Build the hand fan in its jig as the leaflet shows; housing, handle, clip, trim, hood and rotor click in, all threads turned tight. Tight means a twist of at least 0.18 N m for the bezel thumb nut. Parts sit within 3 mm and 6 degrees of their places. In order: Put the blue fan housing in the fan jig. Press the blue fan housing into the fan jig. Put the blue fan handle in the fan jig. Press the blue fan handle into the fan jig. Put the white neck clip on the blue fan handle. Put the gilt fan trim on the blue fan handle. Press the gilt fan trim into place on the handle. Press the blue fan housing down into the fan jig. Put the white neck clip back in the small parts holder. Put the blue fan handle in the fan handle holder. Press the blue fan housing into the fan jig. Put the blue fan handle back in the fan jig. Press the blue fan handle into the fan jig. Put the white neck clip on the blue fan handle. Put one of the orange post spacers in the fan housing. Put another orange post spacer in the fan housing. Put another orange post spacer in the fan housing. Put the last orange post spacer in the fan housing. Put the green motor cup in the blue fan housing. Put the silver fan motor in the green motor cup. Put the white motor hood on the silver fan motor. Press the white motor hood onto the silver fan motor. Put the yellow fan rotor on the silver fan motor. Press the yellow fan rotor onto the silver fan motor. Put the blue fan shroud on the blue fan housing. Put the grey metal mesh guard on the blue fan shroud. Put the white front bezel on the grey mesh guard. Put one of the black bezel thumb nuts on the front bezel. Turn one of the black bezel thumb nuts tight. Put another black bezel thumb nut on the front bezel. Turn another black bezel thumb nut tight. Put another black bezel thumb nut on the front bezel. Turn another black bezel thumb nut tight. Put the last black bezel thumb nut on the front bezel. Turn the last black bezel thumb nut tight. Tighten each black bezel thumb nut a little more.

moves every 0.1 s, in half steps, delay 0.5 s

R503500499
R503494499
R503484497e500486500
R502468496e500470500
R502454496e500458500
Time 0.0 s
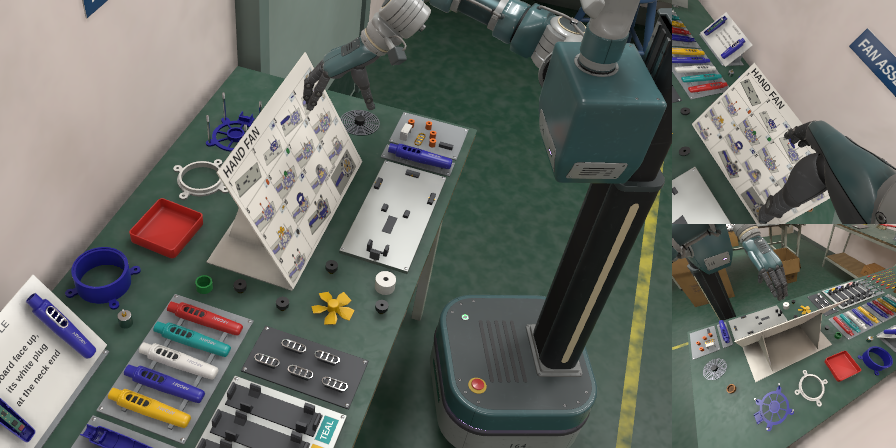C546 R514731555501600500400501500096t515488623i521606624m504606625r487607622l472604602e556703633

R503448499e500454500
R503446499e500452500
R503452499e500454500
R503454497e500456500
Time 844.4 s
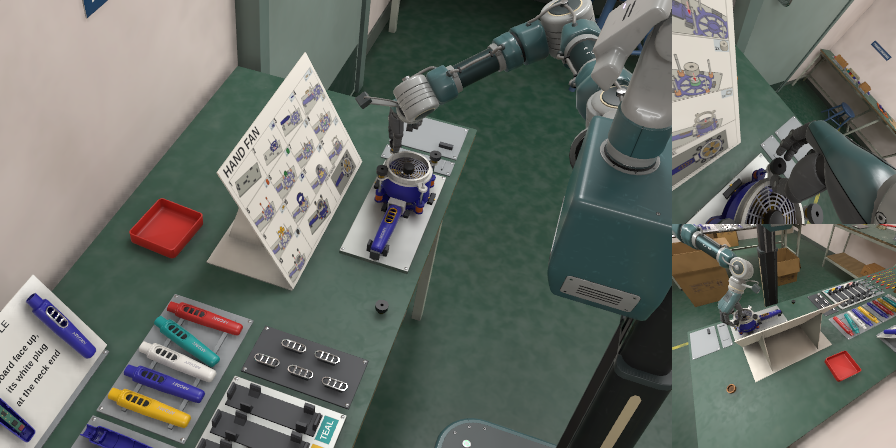C546 R549776583500600500495500600029t515525624i524568626m506568626r490541565l479539559e625696573

R500498500499438502500
R500498500500442500500
R501498498500444500500
R501498498500446500500
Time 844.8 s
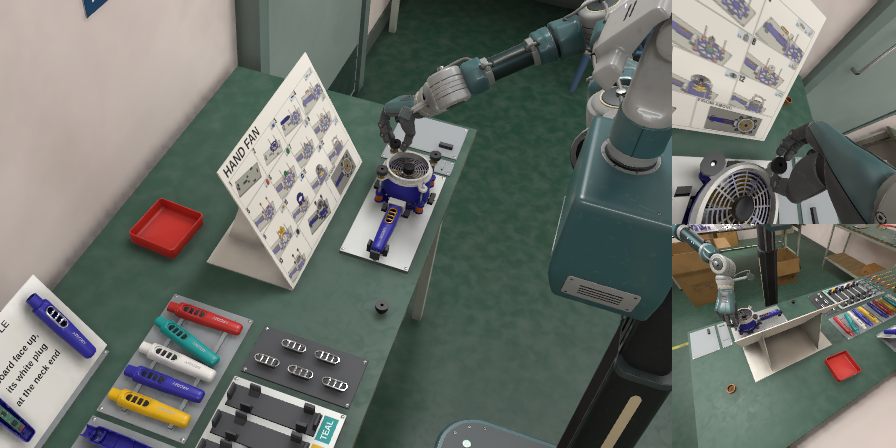C546 R549777582501600500428501569029t515525624i524568626m506568626r490540566l479539559e642692571

R501498498502448501500
R500498496502444501500
R500498496500440500500
R500498496499436502500
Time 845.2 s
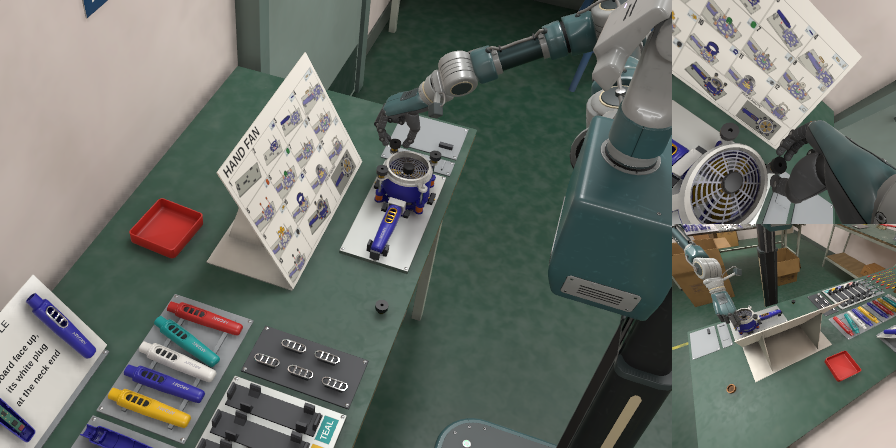C546 R549777583501600500404501529029t515525624i524568626m506568626r490540566l479539559e646691570

R500498496499430502500e457508510
R500498496500414500500
R499496497500400500500
R500498496500392500500e404518507
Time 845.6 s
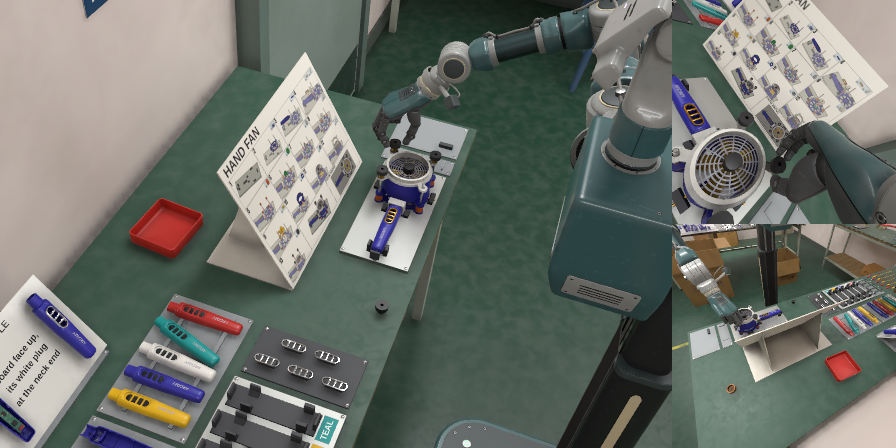C546 R549777583501600501400501491029t515525624i524568626m506568626r490540566l479539559e644692571

R500498496500392500500
R499498497500392500500
R502500496501392498500
R502500496503392499500e400508486
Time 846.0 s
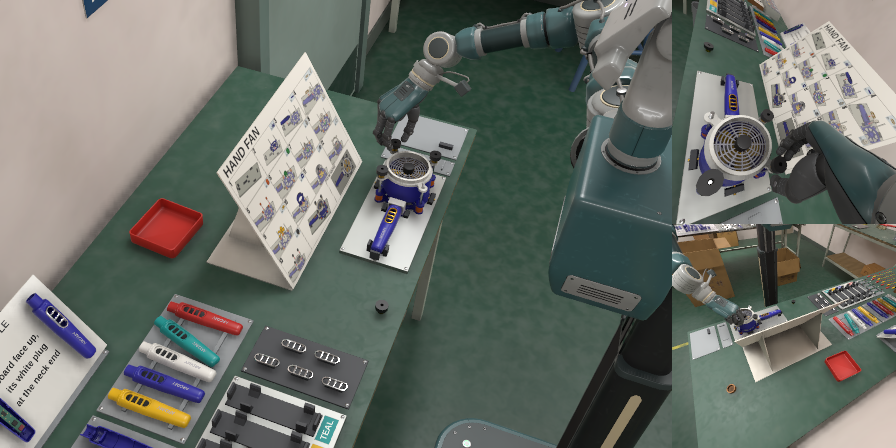C546 R549776583500600501417500444029t515525624i524568626m506568626r490540566l479539559e635693572

R502498496503396499500
R503498497503402499500
R503502497503416497500
R503504497503438497500
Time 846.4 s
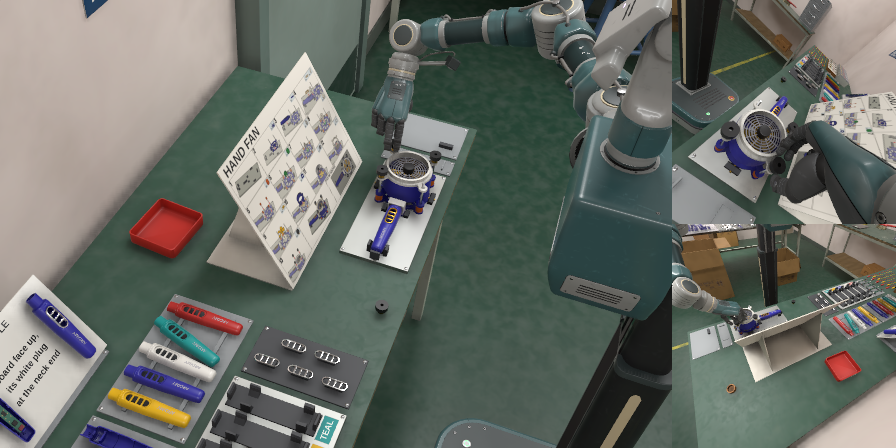C546 R548776583499600500479500402029t515525624i524568626m506568626r490540566l479539559e616697573

R501502498501460498500
hold
R501500498
hold
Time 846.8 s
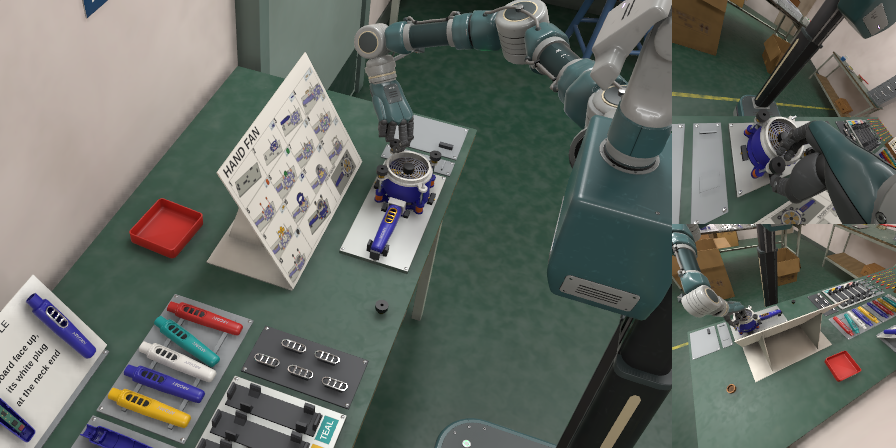C546 R548776583499600499550500413029t515525624i524568626m506568626r490540566l479539559e600698571

hold
R502498496
Rt500502500i500497500m500498500
Rt500506500i500494500m500494500
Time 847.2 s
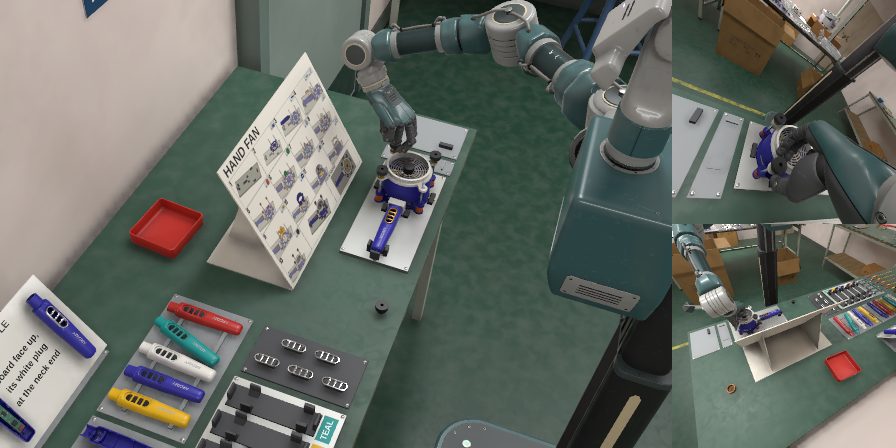C546 R548777583500600499575500434029t515525624i524568626m506568626r490540566l479539559e596698569

Ri500494500
Rt500505500i500494500m500494500
Rt500499500i500499500m500494500
Rt500505499i500495499m500497499
Rt501511497i499493498m500496498r500500498l500501498
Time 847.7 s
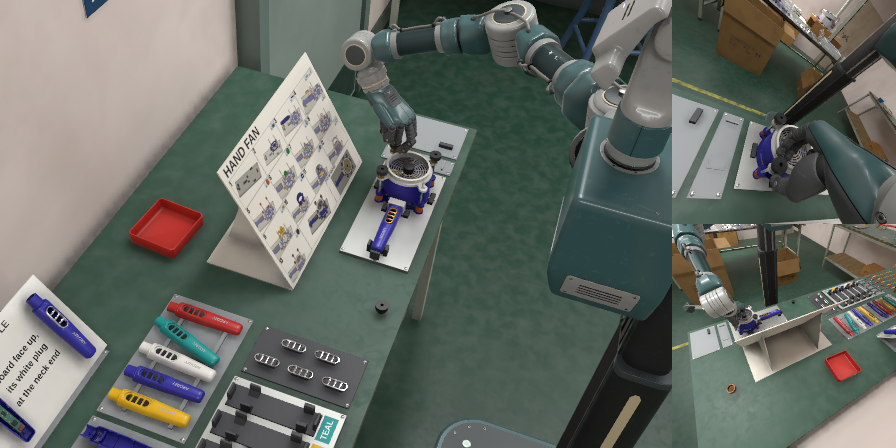C546 R549777583500600500575500433026t515526624i524567626m506567626r490540566l479539559e596698569

Rt502516495i499491497m500494496r500500497l501500497
Rl501500497
R501498498502510501500i498491497r500500497l501500497
R503498499502526501500r500500497e501498503
R503498499500552500500l500500498
R503498499500574500500r500500497l500500498
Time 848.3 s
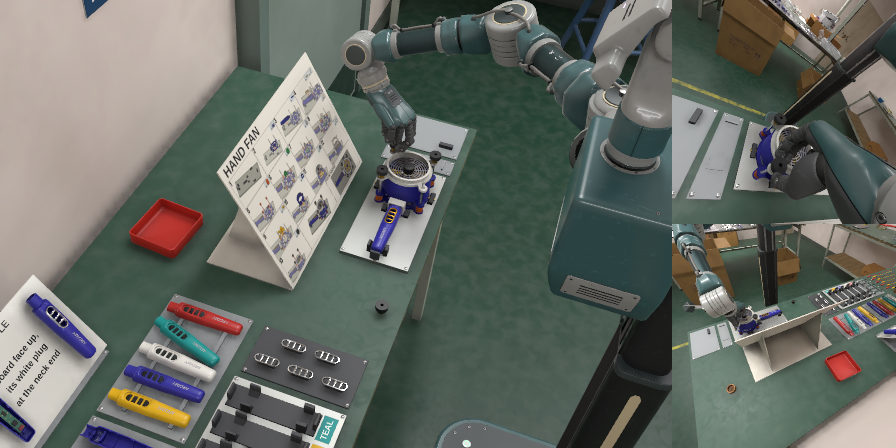C546 R549777583500600500575500433019t515529625i524564626m506562626r490540565l479539559e596698569

R503498499499592502500
R503498499499602502500r500501497l500501498e567498515
R503498499499606502500
R503498499500606500500
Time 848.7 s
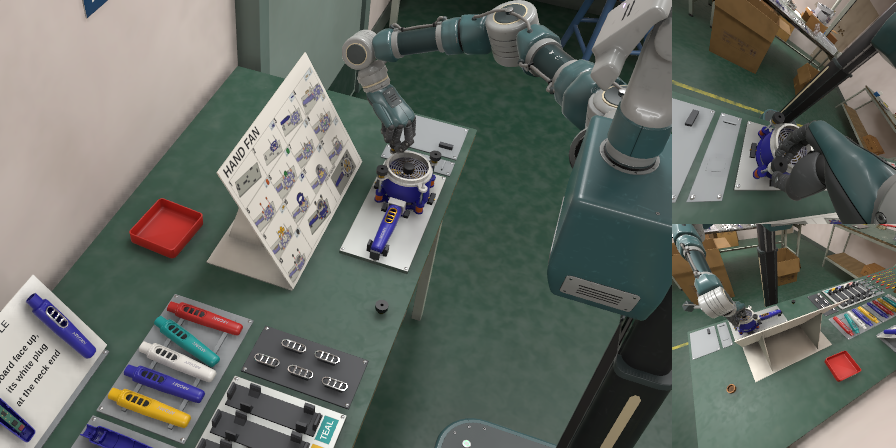C546 R549777583500600500569500428017t514531624i524563626m507562625r490540561l479539555e597698570

R503498499502608501500m499493497r499501499l500501499
R503498499502608501500
R503498497501608503500e597474497
R503498499501606503500t504513496i499490497r500501499l500501499
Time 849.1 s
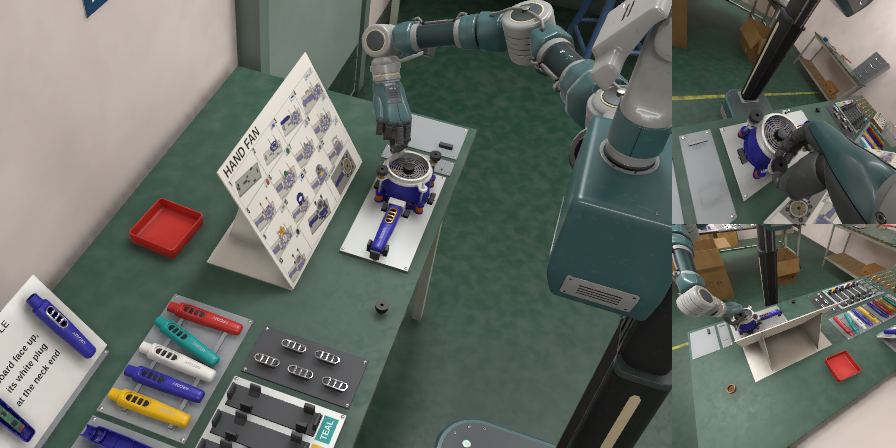C546 R549777583500600500515500401017t514531624i524563626m507563625r490540558l479540553e607698572

R503498497499592502500
R503498497500576500500
R502498496502566501500
R502498496502560501500
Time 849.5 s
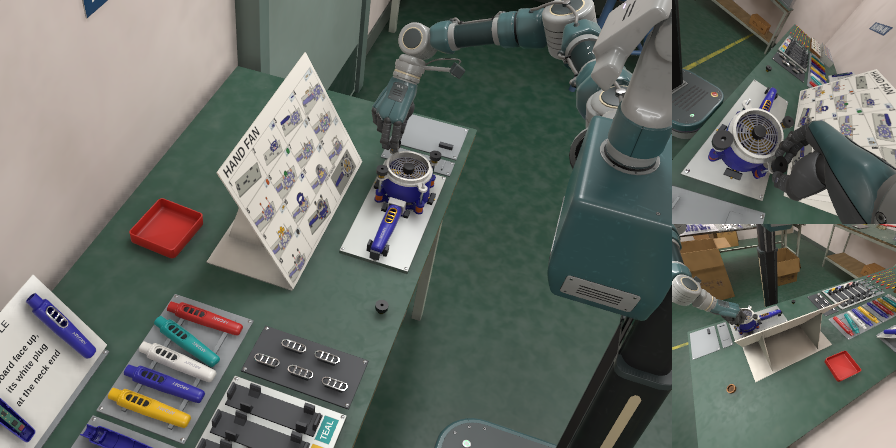C546 R549777583501600500442501418017t514531624i524564626m506562625r490542557l478541552e626696573

R502496494502556501500
R502498494500552500500
R502498494500552500500
R502498494500552500500
